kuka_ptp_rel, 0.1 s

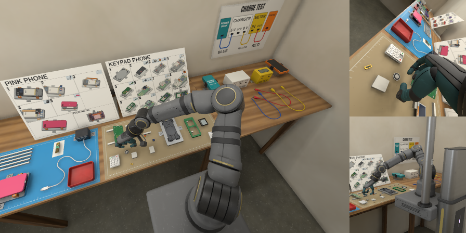R joints 39 64 71 117 -62 27 -16, 407 230 32, -1 -1 -100, 23 97 -1, 14, tips 14 20 91, 14 57 92, 5 36 62. Torso joints 528. Base. Camera 11 134 692, 59 -21 -78, -33 -94 0

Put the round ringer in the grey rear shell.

PTP_REL {A1 -0.39, A2 0.18, A3 -0.59, A4 -0.09, A5 -0.50, A6 -0.43, A7 0.30}
GRIP(14.6)
